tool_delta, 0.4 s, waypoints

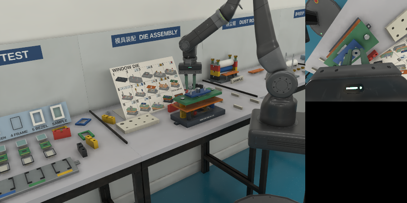R 161 422 1287, 0 100 1, -99 0 14, 24. Base. Camera 600, -2 35 94, 100 7 0

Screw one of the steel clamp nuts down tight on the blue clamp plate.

R499499507500500499476 B500500500
